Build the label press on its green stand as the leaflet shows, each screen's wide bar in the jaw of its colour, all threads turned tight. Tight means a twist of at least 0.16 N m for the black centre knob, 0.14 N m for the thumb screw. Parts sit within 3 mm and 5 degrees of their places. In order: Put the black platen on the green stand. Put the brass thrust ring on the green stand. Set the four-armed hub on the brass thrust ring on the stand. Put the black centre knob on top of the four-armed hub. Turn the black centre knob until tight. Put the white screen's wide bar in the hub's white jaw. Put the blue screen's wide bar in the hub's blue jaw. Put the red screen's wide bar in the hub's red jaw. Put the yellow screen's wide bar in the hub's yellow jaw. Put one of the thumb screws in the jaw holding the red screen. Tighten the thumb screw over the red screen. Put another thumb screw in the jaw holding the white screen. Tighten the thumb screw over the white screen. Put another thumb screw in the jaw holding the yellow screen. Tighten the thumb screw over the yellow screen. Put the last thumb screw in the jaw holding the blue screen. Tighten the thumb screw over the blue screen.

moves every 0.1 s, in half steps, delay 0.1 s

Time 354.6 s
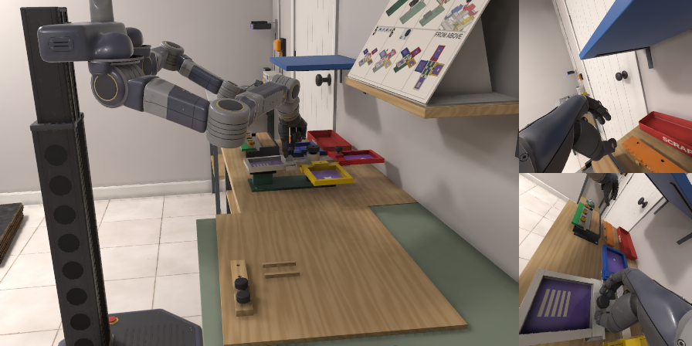C518 R519602624499600499510501600030t515524624i524569625m506570625r490540566l479539560e481559532 L507589737555575537485553416034t515477624i524429625m507429625r490459566l479461560e414538736

R498498500500404498500t500504500i499496500m500496500
R498500500500398500500
R498498500502410500500t500504500i500496500
R498496500502450500500t500503500i500496500m500496500e513480555
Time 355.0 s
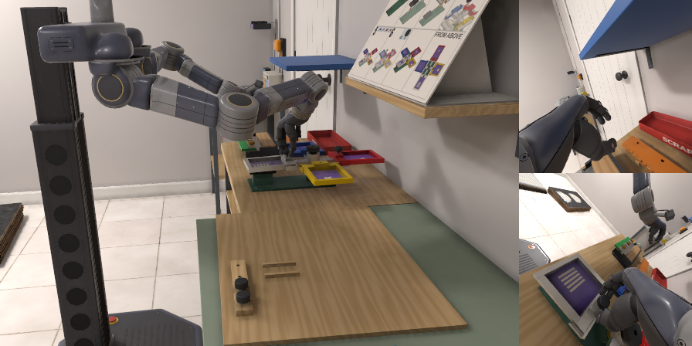C518 R519602625500600500443500582023t515527624i524566625m506566625r490540566l479539560e486557549 L507589737555575537485553416034t515477624i524429625m507429625r490459566l479461560e414538736

Rt500503500i500496500
Rt500499500i500498500m500496500
Rt500502500m500499500
Rt501515496i499493498m500495498r500500498l500500498
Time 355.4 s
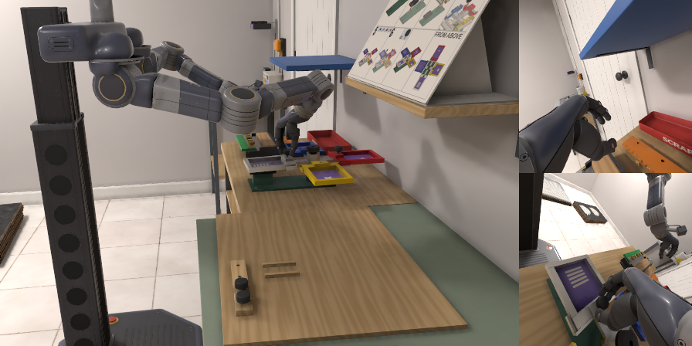C518 R519601625500600500437500578021t515527624i524564625m506563625r490540566l479539560e486556551 L506589737555575537485553416034t515477624i524429625m507429625r490459566l479461560e414538736

Rt502526491i498488496m500491496r500500497
R498500498500504500500t502522493i498490497l501500497
R498500498500536500500i498488496m500491496r500500497
R500500496500578500500r500500497l501500498e483518424
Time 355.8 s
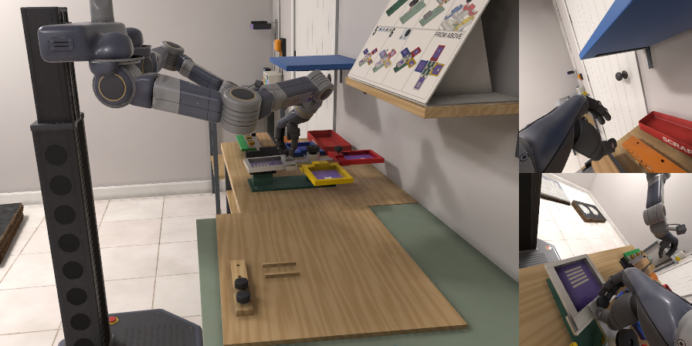C518 R519602625500600500446500584017t515530624i524563625m506563625r490540563l479539557e485557548 L507589737555575537485553416034t515477624i524429625m507429625r490459566l479461560e414538736

R499500494500598500500t503522492m499490496l500500498
R501500494500600500500t503525491i498486495m499488495r500500497l500500498
R500500498500596500500t504528489i497485495m499487495l500500498e481492442
R500500498500588498500t504529488i497484494m500487494r500501497l500501498
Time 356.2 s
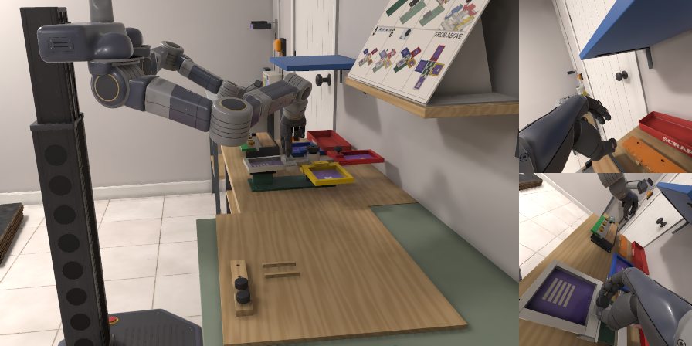C518 R519602624500600499516501599017t515531624i524563625m506562624r490540559l479540554e481558531 L506589737555575537485553416034t515477624i524429625m507429625r490459566l479461560e414538736

R500500498502584500500l500501498e489506479
R500500500502588500500r500501498l500501498e489552509
R500500500500592500500t503526490i497486495m499488495e489582540
R502498498500568500500t501512496i499494498m499495498e493564541
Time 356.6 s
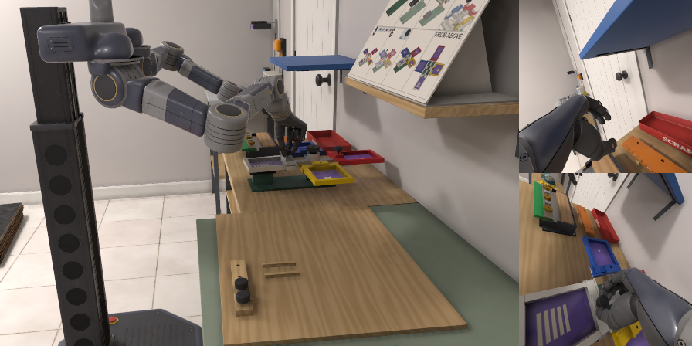C518 R519602625500600500572500569017t515531624i524563625m506562624r490541557l478541552e478566532 L507589737555575537485553416034t515477624i524429625m507429625r490459566l479461560e414538736

R502500498500534500500t500499500i500501500m500501500r500500501l500500501
R500500496500502500500t500499500i500502500m501502500
R498500496498478500500t500498500i500503500m501503500
R498500496498452500500t500497500i500504500m500504500
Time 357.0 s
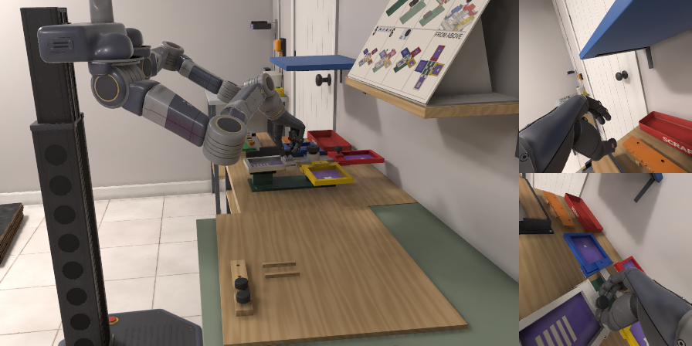C518 R519602625500600500577500564022t515528624i524565625m507564625r490541558l478541553e477570534 L507589737555575537485553416034t515477624i524429625m507429625r490459566l479461560e414538736

R498500496500426500500t500496500i500505500m500505500r500500502l500500502e498484480
R498500496500412500500i499503500r500500504
R500498496500410500500r500499503l501498503
R500498498500408500500r500500502l501498503
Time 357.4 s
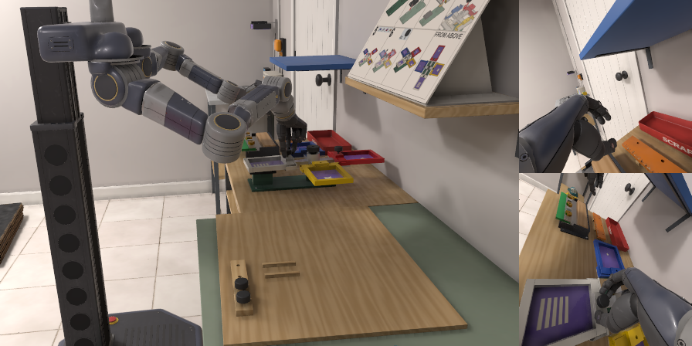C518 R519602624500600499527501596030t515524624i524569625m507569625r490541561l478540555e478567532 L507589737555575537485553416034t515477624i524429625m507429625r490459566l479461560e414538736

R500498500502402500500r500500502l501499504
R498500500502400500500t500505500i500496500m500496501r500500505l500500504e530474567
R498498500500398500500
R498498498500414500500i500496500m500496500l500500501
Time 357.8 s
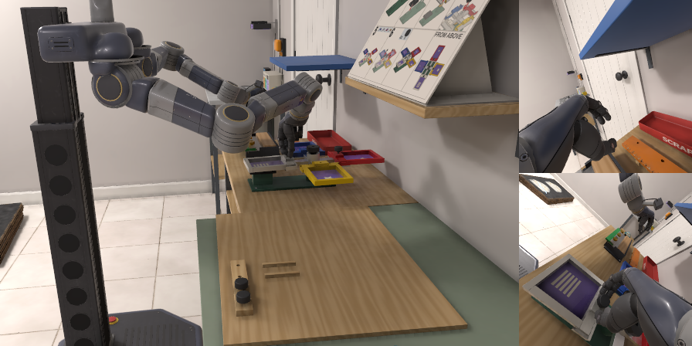C518 R519602624500600499455501589024t515527624i524567625m507566626r491540566l479539560e484562546 L507589737555575537485553416034t515477624i524429625m507429625r490459566l479461560e414538736

R498498498502454500500t500504500i500501500m500501500
Rt500503499i500499499m500498499
R498498496500498498500t501514496i499493498m499492497r500500498l500500498
Rt502524491i498487496m499486495r500500497l501500497
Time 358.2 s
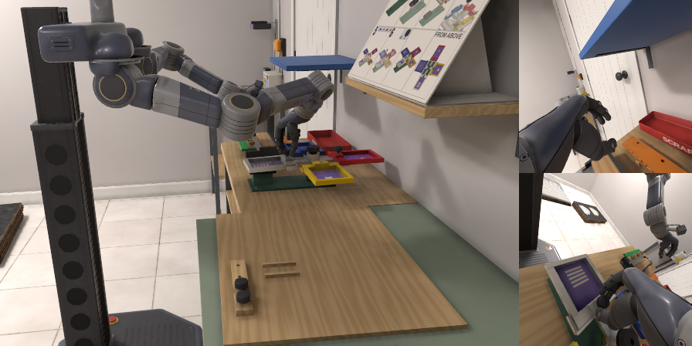C518 R519602624500600500438500578020t515530624i524565625m506565625r490540566l479539559e485560552 L507589737555575537485553416034t515477624i524429625m507429625r490459566l479461560e414538736

R498500498500514500500t503528489i498486496m499485494
R498500498500550500500t503528489i498486496r500500497l501501497e488518451
R500500496500580500500r499500497
R499500494500592500500l500500498
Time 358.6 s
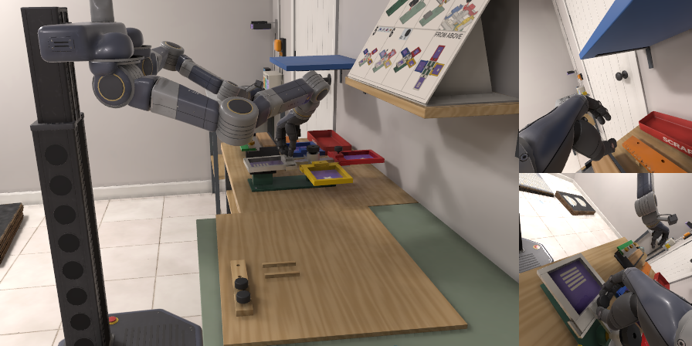C518 R519602625500600499466500594017t515532624i523564625m506563625r490540562l479540556e483563543 L507589737555575537485553416034t515477624i524429625m507429625r490459566l479461560e414538736

R500500496500586500500r500500497l500500498e476516438
R498498498500568500500
R498498498500554500500r500501497l500501498
R500500498502548500500
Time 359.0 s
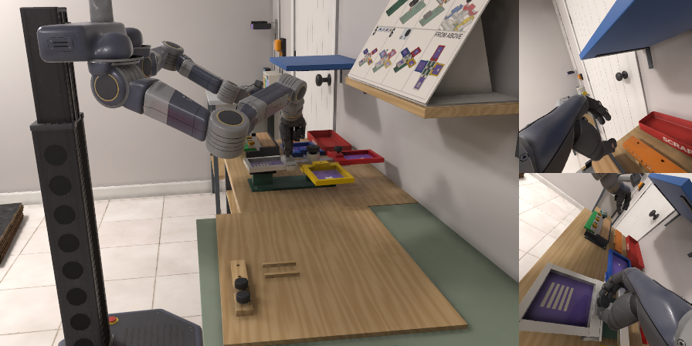C518 R518602624500600499518501598017t512532624i523563625m506564625r490540559l479540553e478566533 L507589737555575537485553416034t515477624i524429625m507429625r490459566l479461560e414538736

R500500498502546500500
R500498498500548500500t508528489m500486494r500501498l500501498
R502498498498548500500e502492496
R502500496500548500500
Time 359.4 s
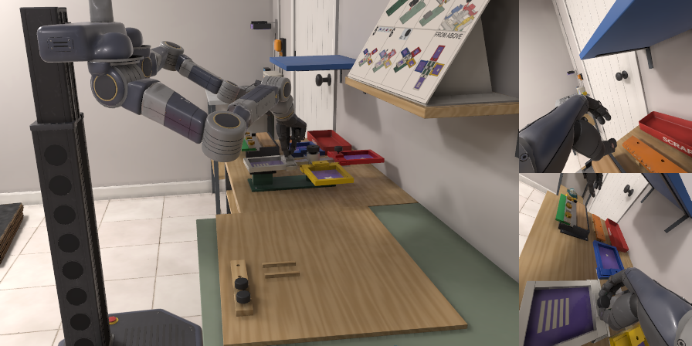C518 R518602625500600500550500586016t510532623i524562625m507564625r490542557l478541551e477566530 L506589737555575537485553416034t515477624i524429625m507429625r490459566l479461560e414538736

R502498496500540500500t511528489r499501499
R502498496500524500500
Rt513528489m498484493
hold
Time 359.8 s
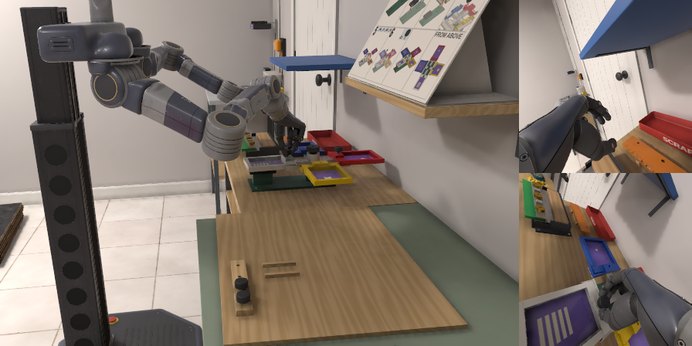C518 R518602625500600501565499576016t509532623i524562625m507564625r490542556l478542551e477566531 L506589737555575537485553416034t515477624i524429625m507429625r490459566l479461560e414538736

Rt514528488r500501500
hold
R502500496498506500500
R502500496498518500500e507490505
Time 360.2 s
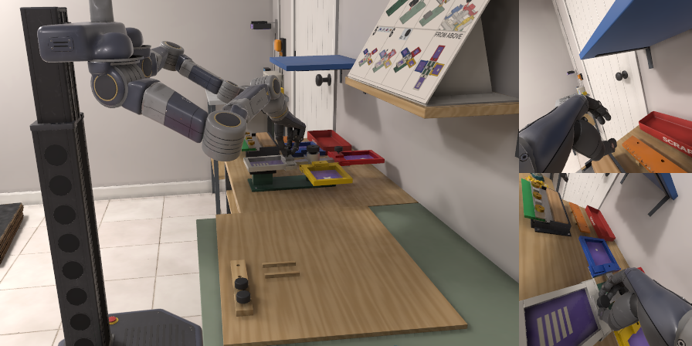C518 R518602625500600501566500575016t511532623i524563625m505563625r490543556l478542551e478566531 L507589737555575537485553416034t515477624i524429625m507429625r490459566l479461560e414538736

R501498494498524500500t514528488i497487495
R503498494498518500500
hold
hold
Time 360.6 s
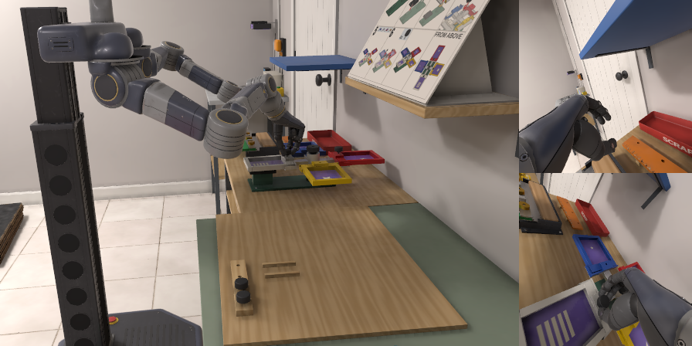C518 R518602625500600500574500567016t512532623i525562625m505563625r490543556l478542551e478565532 L506589737555575537485553416034t515477624i524429625m507429625r490459566l479461560e414538736

R503500492498486500500
R503500494498470500500t515525490m500487495
R503500494500464500500t514523491i497488496m500488495
R501500494500466500500t512521492m500490496
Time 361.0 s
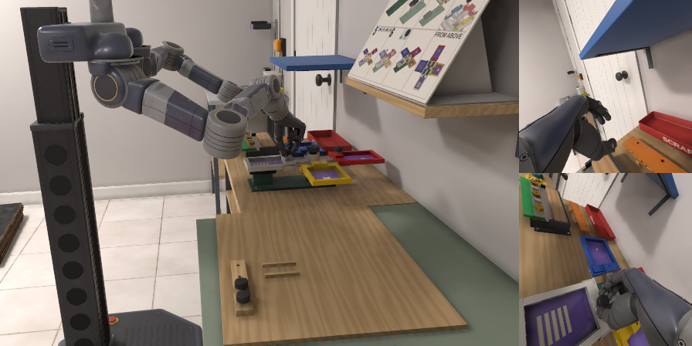C518 R518602625500600500560500580016t517532624i525564625m505562625r490543556l478542551e478565530 L507589737555575537485553416034t515477624i524429625m507429625r490459566l479461560e414538736

R500500496500480500500t508520492i497488496
R500500496t506519493m501492496
Rt504518494i497488496m501492497
hold
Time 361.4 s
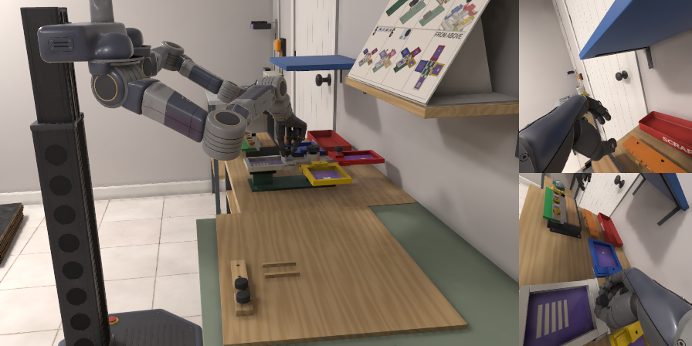C518 R519602624500600500553500585016t519532624i525564625m506562625r490543556l478542551e477566530 L507589737555575537485553416034t515477624i524429625m507429625r490459566l479461560e414538736

R498500496500502500500t503521492i497486495m500491496
R498500496500514500500t504526489i496484494m500488494
R498500496500530500500t504527489
R498498498500536500500e505494505
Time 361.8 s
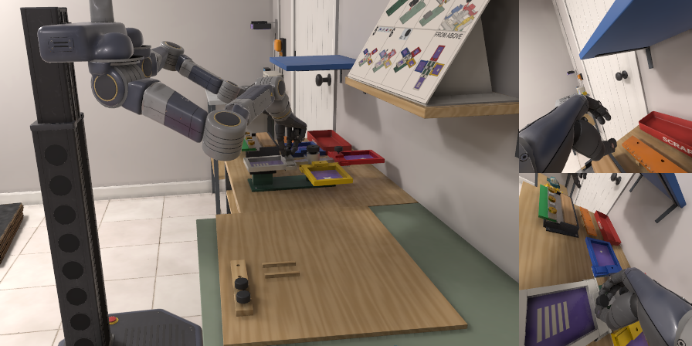C518 R518602624500600500561500579016t517532624i524564625m506563625r490543556l478542551e477566530 L507589737555575537485553416034t515477624i524429625m507429625r490459566l479461560e414538736

R500498496500538500500i497484494m499487494
R502500496500538500500
R500500496500534500500
R500498496498522500500
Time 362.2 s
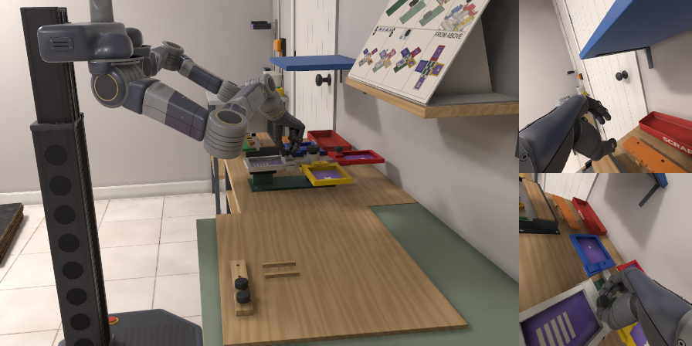C518 R518602625500600501579500561016t513532624i524564625m505563625r490543556l478542551e478566532 L506589737555575537485553416034t515477624i524429625m507429625r490459566l479461560e414538736

hold
R502500496500504500500
Rt511527488
hold
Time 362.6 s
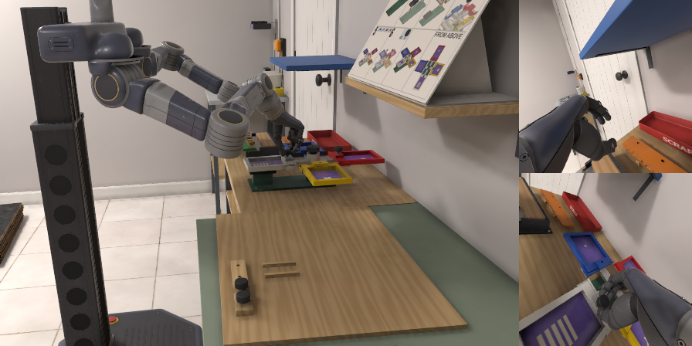C518 R518602625500600500582500558016t513532623i524563625m505563625r490543556l478542551e479566533 L506589737555575537485553416034t515477624i524429625m507429625r490459566l479461560e414538736

hold
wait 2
R501500494498480500500t512526490i497485495
R501500494498458500500t512523491i497486495m501489495e496492480
R499500494500448500500t511522492i497487496m501490496
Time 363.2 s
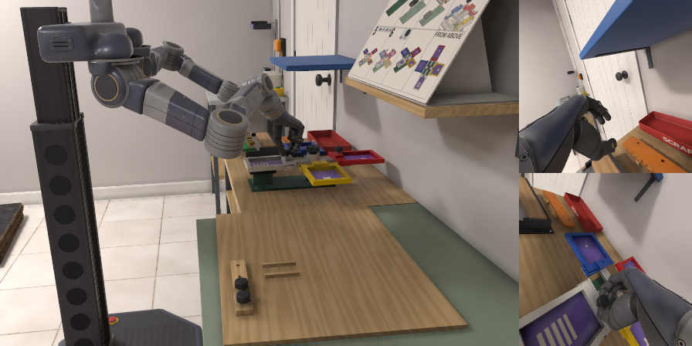C518 R518602625500600500575500566016t515532624i524564625m505562624r490543556l478542551e478565531 L507589737555575537485553416034t515477624i524429625m507429625r490459566l479461560e414538736

R500500496500450500500t508520493m500492497
R498498498500470500500t505519493m500493497
Rt502518494i498486496m500494498
R496500498502498500500t501518494i498487496m500495498
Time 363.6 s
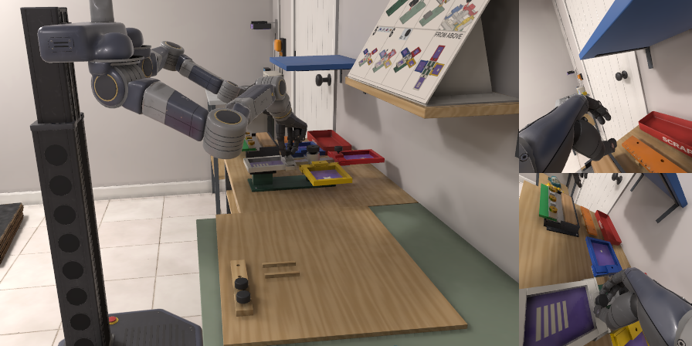C518 R519602624500600500554500584016t521531624i523565625m506561624r490543556l478542551e478565530 L507589737555575537485553416034t515477624i524429625m507429625r490459566l479461560e414538736

Rt500518494
Rt500517494
hold
hold
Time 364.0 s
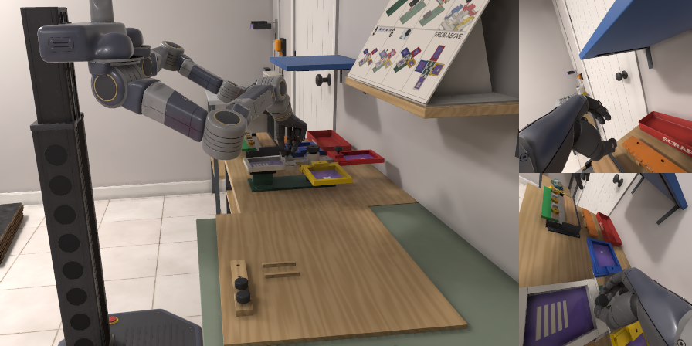C518 R519602624500600500554500584017t520531624i522565625m505561624r490543556l478542551e478565530 L507589737555575537485553416034t515477624i524429625m507429625r490459566l479461560e414538736

Rt499517495i499487496m501496498
Rt499513496i499490497
Rt500504499i500497499m500499500
Rt500499500i500501500m499501500
Rt500498500i499502500m499502500
Rt500497500i499503500m500503500
Rt500496500i499504500m500504500
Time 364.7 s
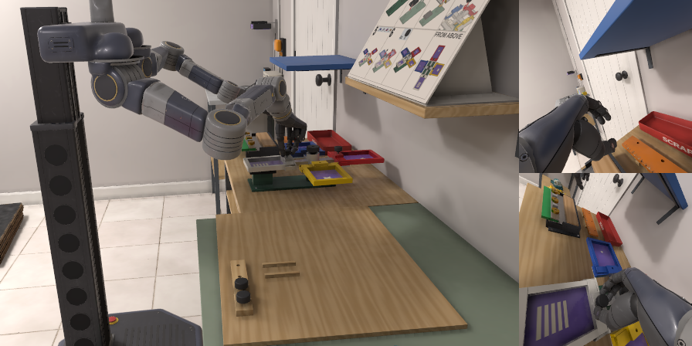C518 R518602624500600500554500584022t519529624i522568625m505563625r490543556l478542551e478565530 L507589737555575537485553416034t515477624i524429625m507429625r490459566l479461560e414538736

Rt498495500i501505500m501508500r500498503l500499504
Rt497495500i501502500m501508500r500499503l500499503
Rt497497500m501505501r500498507l501498506
Rt498498500i501499500r500500504l500500503
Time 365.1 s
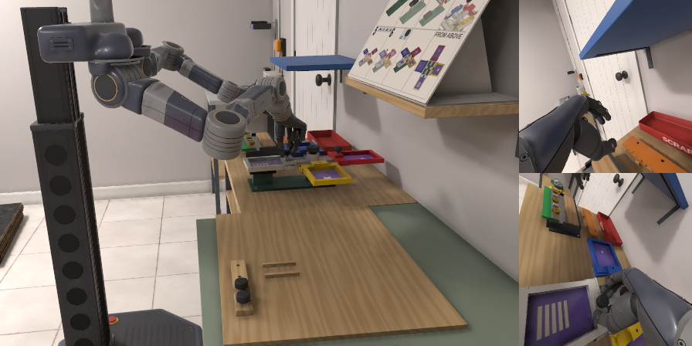C518 R518602624500600500554500584033t517523624i523572625m506572625r490541560l478540555e478565530 L507589737555575537485553416034t515477624i524429625m507429625r490459566l479461560e414538736

Rt498499500r500500504l500500503
R500494498m500499500r500500502l500500502
R498490498r500500502
R498484498
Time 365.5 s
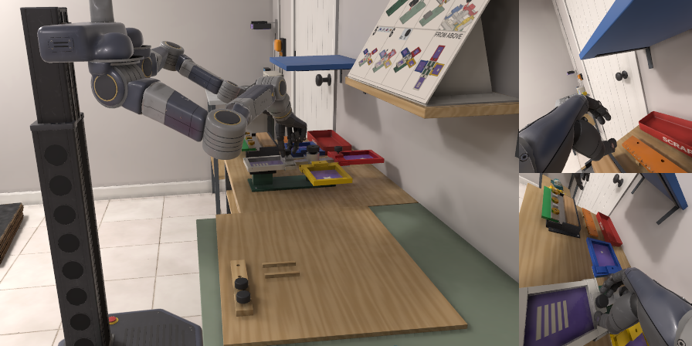C518 R519601624500600500554500584034t515523624i524571625m506571625r490541564l478540558e478565530 L507589737555575537485553416034t515477624i524429625m507429625r490459566l479461560e414538736

R498476496498500500500r500500501l501500501
R499466492498498498500r500499501e508474497
R500460484498494496500
R505462461495490493500r500499501l500499501
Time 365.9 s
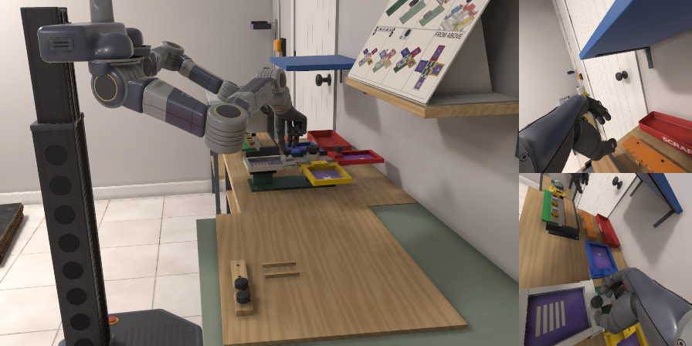C518 R519594623501600499552500585033t515523624i524571625m506571625r490541565l479540559e479560529 L507589737555575537485553416034t515477624i524429625m507429625r490459566l479461560e414538736

R509470440493486489500
R513482422490480485500
R515492408490476481500e465498442
R516496401487476479500e458500439
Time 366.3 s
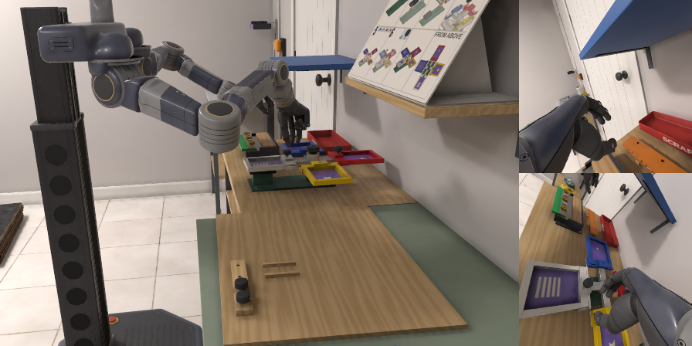C518 R522590607513599493540501592033t515523624i524571625m506571625r490540566l478539560e473559518 L507589737555575537485553416034t515477624i524429625m507429625r490459566l479461560e414538736

R514498400487474477500e455502443
R514498404487474479500e453504447
R515498406487476479500e454506455
R517498405487476479500e453508459
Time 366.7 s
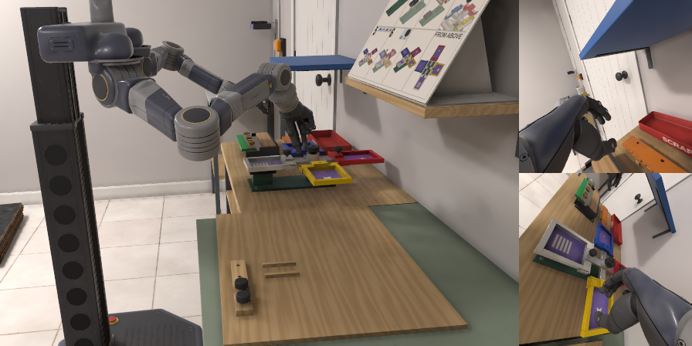C518 R527590586531594488523505597033t515523624i524571625m506571625r490540566l478539560e463560506 L507589737555575537485553416034t515477624i524429625m507429625r490459566l479461560e414538736

R517500405487476479500e453508463
R516500403487476479500e454508467
R516498401485474480500e454508471
R516498401485474480500e457508475
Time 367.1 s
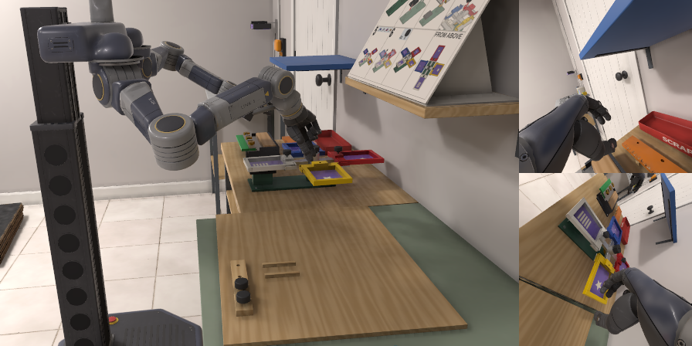C518 R531589565547587487505512599033t515523624i524571625m506571625r490540566l478539560e452562498 L507589737555575537485553416034t515477624i524429625m507429625r490459566l479461560e414538736

R514500404487474479500e457512479
R513500412488476481500e466508484
R513498422488480483500
R509498444493486489500
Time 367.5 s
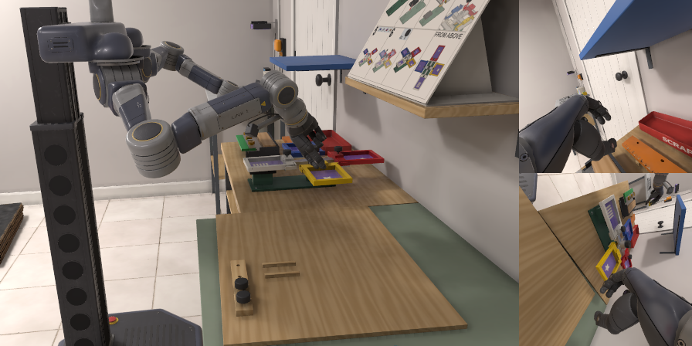C518 R535589545561578489490521597033t515523624i524571625m506571625r490540566l478539560e444564495 L507589737555575537485553416034t515477624i524429625m507429625r490459566l479461560e414538736

R504498467495492493500
R500500486
hold
R498498500500500500500
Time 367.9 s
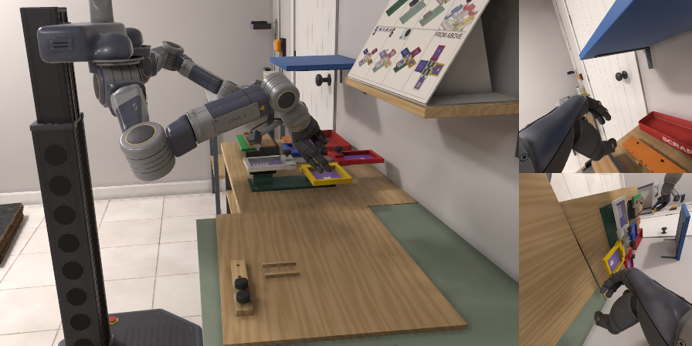C518 R536589541564576490487523597033t515523624i524571625m506571625r490540566l478539560e442565494 L507589737555575537485553416034t515477624i524429625m507429625r490459566l479461560e414538736

R498498500
hold
hold
hold
L498500500
R498498502 L498500502
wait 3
B500498497
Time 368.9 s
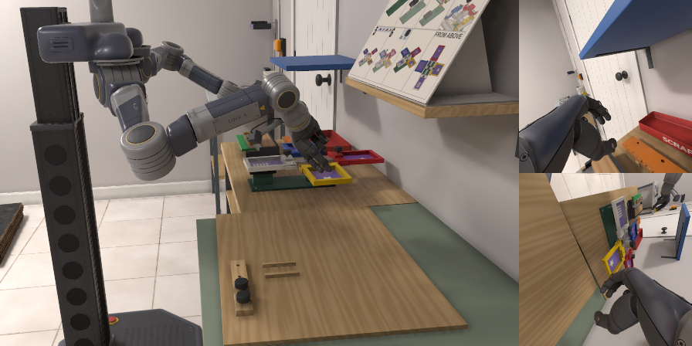C518 R536589541564576490487523597033t515523624i524571625m506571625r490540566l478539560e442564494 L507589737555575537485553416034t515477624i524429625m507429625r490459566l479461560e414538736

B498494487
B496488473
B495481459
B494475448
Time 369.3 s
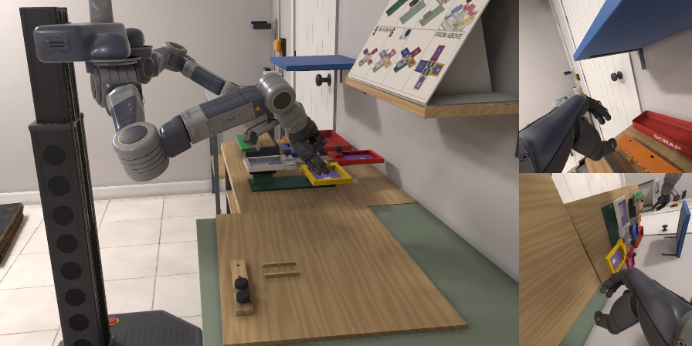C518 R532589530563576486493524597033t515523624i524571625m506571625r490540566l478539560e433564485 L513590727557575534480552417034t515477624i524429625m507429625r490459566l479461560e422538728

B492471439
B490469432
B489467427
B489466426
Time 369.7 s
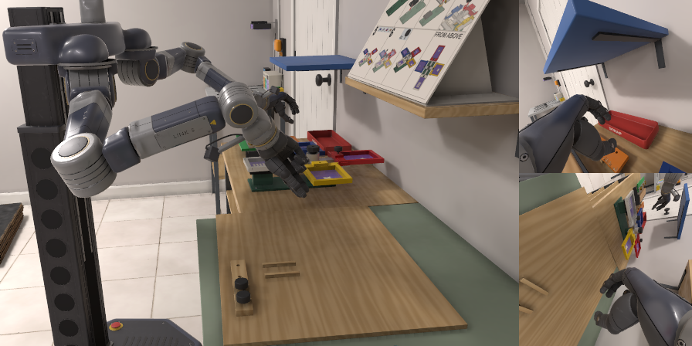C518 R512589489559576475511523597033t515523624i524571625m506571625r490540566l478539560e405564464 L532589687562575523465553423034t515477624i524429625m507429625r490459566l479461560e443538705

B490467428
B491469433
B492472439
B493477449
